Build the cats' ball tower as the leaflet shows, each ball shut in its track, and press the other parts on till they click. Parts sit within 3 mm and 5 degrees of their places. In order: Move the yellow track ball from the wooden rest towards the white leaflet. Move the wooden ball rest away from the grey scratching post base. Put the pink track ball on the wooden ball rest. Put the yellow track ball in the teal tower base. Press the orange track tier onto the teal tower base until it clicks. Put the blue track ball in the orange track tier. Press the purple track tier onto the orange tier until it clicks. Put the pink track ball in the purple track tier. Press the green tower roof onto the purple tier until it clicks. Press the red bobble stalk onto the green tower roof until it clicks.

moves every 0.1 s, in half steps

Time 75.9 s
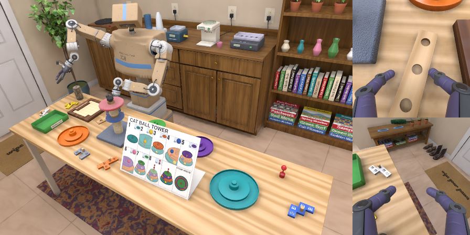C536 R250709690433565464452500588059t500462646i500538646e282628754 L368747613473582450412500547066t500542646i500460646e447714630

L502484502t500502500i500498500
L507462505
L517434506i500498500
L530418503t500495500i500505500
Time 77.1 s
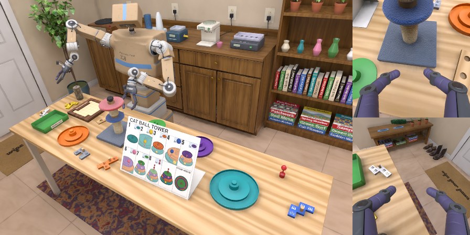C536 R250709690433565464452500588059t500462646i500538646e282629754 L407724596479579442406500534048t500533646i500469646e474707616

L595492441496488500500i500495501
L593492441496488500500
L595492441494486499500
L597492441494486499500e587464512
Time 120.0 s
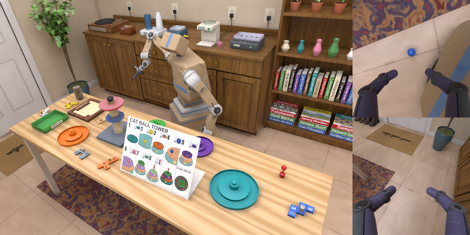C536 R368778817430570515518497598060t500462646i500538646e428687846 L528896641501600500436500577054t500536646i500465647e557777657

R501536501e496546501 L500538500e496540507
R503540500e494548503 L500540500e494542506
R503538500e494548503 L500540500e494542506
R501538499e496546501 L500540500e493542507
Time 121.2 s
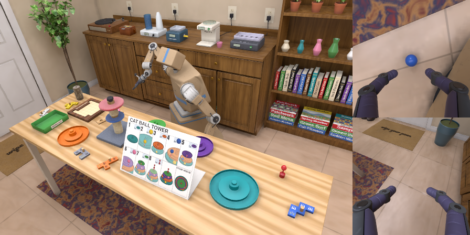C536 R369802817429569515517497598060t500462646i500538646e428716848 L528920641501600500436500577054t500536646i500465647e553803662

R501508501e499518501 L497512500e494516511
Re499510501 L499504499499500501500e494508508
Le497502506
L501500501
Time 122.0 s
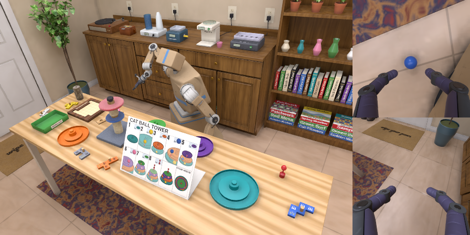C536 R368803817429569515518497598060t500462646i500538646e428718849 L527922641500600500436500577054t500536646i500465647e552805664

L499552499
L499550501
L500540500
L500530500
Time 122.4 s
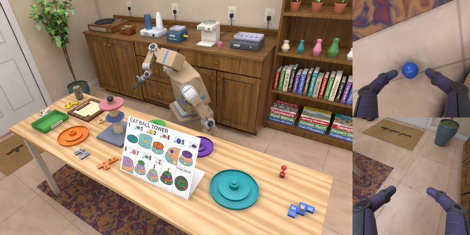C536 R368803817429569515517497598060t500462646i500538646e428718848 L527933641500600500436500577054t500536646i500465647e542811659

L500516500
hold
hold
Lt500495500i500505500
hold
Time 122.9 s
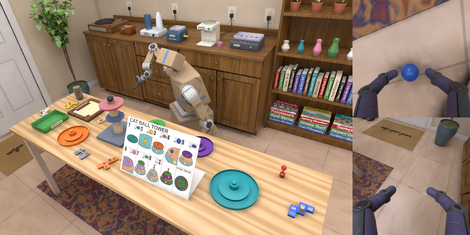C536 R368803817429569515517497598060t500462646i500538646e428718848 L527935641500600500436500577052t500535646i500466647e539812658

Lt500495500i500505500
Lt500495500i500505500
Lt500495500i500505500
Lt500495500i500505500
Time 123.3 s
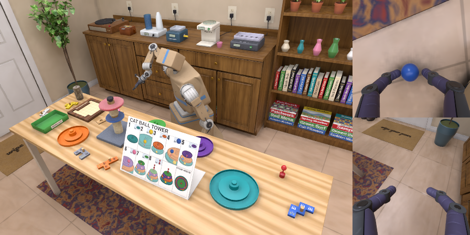C536 R368803817429569515517497598060t500462646i500538646e428718848 L527935641500600500436500577039t500528646i500472647e539812658

Lt500495500i500505500
Lt500495500i500505500
Lt500495499i500507498
Lt500484494i500524491
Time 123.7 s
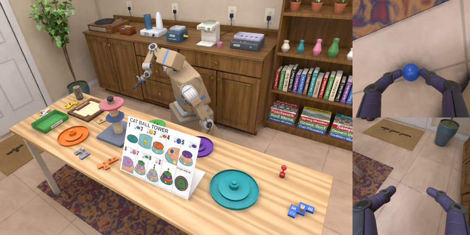C536 R368803817429569515517497598060t500462646i500538646e428718848 L527935641500600500436500577032t500524646i500475647e539812658

Lt500474488i500538481
L500500500501500501500t500471486i500542477
Lt500471486i500542477
Lt500472487
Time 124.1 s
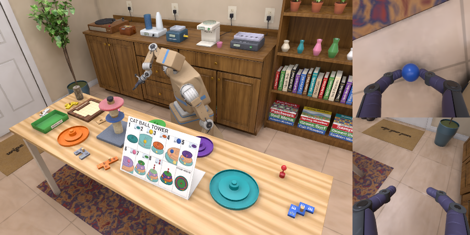C536 R368803817429569515517497598060t500462646i500538646e428718848 L527935641500600500436500577029t500522645i500476646e539812658

hold
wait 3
R501492501 L500496500
R501486501499500501500e503496506 L499490499e497492503
R503478500e503490506 L497480497e496484504
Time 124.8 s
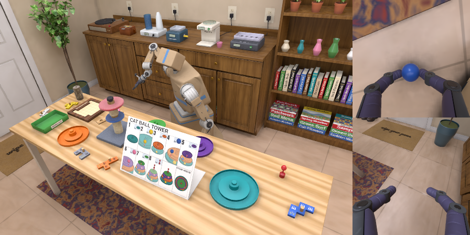C536 R368801817429569515518497598060t500462646i500538646e428717849 L526934640500600500436500577029t500522645i500476646e539812658

R501468499e500480503 L496472499e493476504
R503464500e500470500 L500468500e497470506
R501458501e501462499 L499460501e500464506
R500450500e501454499 L500452500e504458510
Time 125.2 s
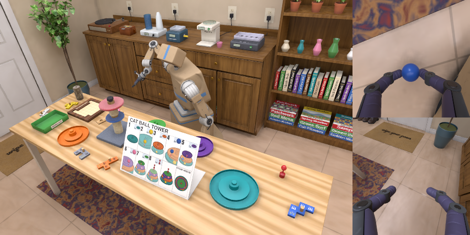C536 R368793817429569515518497598060t500462646i500538646e429711849 L526926640500600500436500577029t500522645i500476646e539805659

R501444499e503450497 L499448499e508456511
R503444500e504450496 L500448500e510456513
R503446500e503452497 L500450500e507456510
R501450499e503454497 L500452500e504458507
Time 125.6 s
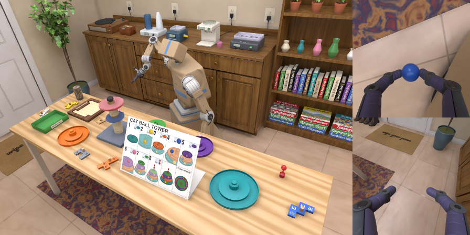C536 R369783817429569515518497598060t500462646i500538646e430701849 L526916640500600500436500577029t500522645i500476646e541796662

R500452500e501454496 L500454500e503458506
R501456501e500456497 L500460500e499460501
R503456500e500458497 L500460500e500460503
R501456499e500458497 L500458500e500460503
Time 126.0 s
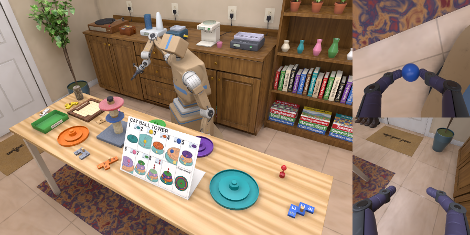C536 R368774817429569515518497598060t500462646i500538646e431692848 L526907640500600500436500577029t500522645i500476646e541788663

R501452499e500454497 L500454500e503458506
R503454500e500456497 L501456499e501458504
R503456500e500458497 L501458499e500460503
R503458500e500458497 L501460501e499460501
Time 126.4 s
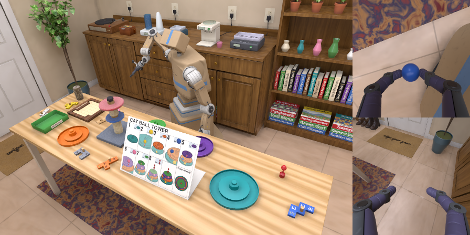C536 R368766817429569515518497598060t500462646i500538646e431682848 L526899640500600500436500577029t500522645i500476646e541779664

R501456499e500456497 L501458501e499458501
R501452499e501454496 L500454500e501458504
R503452500e501454496 L500454500e503458506
R503456500e500456497 L501458501e501460504
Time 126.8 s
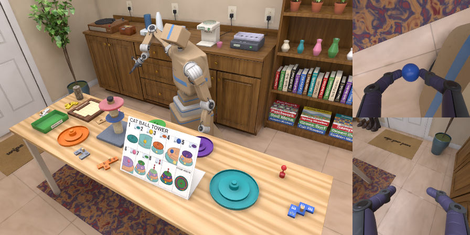C536 R368756817429569515518497598060t500462646i500538646e432673847 L526889640500600500436500577029t500522645i500476646e542771664

R503456500e500456497 L503458500e500460503
R501454499e500456497 L501458499e500458503
R501456499e500458497 L501458499e500460503
R501456499e500458497 L503458500e500460503
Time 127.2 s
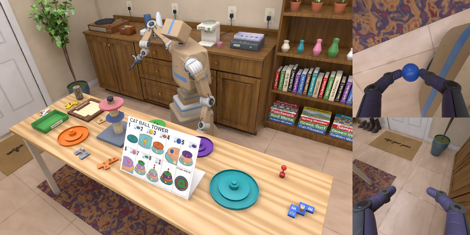C536 R368748817429569515518497598060t500462646i500538646e432664847 L526881640500600500436500577029t500522645i500476646e542763665

R503456500e500458497 L501458501e499460501
R503458500e499458496 L500460500e497460500
R503456500e500456497 L500458500e500460503
R501456499e500456497 L501458499e499460501
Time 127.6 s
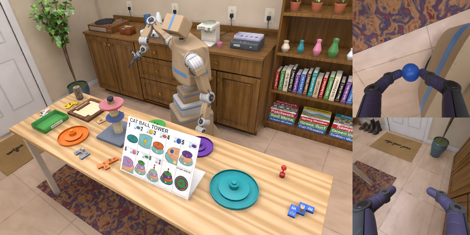C536 R368739817429569515518497598060t500462646i500538646e432655846 L526872641500600500436500577029t500522645i500476646e542754665

R503456500e500456497 L503458500e499458501
R501454499e499456496 L500456500e499458501
R503456500e499458496 L501458501e500458503
R501456499e499456496 L501458499e497458503
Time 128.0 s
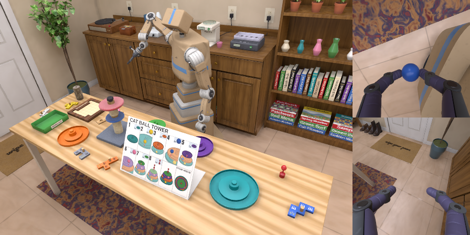C536 R368731817429569515518497598060t500462646i500538646e432646846 L526864640500600500436500577029t500522645i500476646e542745666

R503456500e500456497 L503458500e497460503
R503454500e500456497 L501456501e497458503
R503452500e500454497 L501454501e501456504
R501454499e499456496 L500456500e497458503
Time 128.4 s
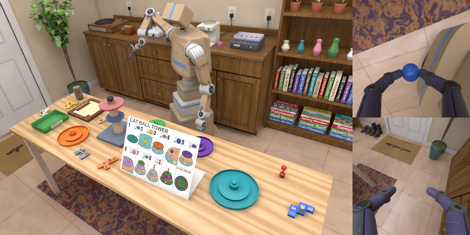C536 R369722817429569515518497598060t500462646i500538646e433636845 L526855641500600500436500577029t500522645i500476646e541737666

R501454499e499456496 L501456499e497458503
R501458499e497458494 L501458499e494458500
R501464499e496460496 L503464500e490460493
R503470500e494466497 L503472500e486464488
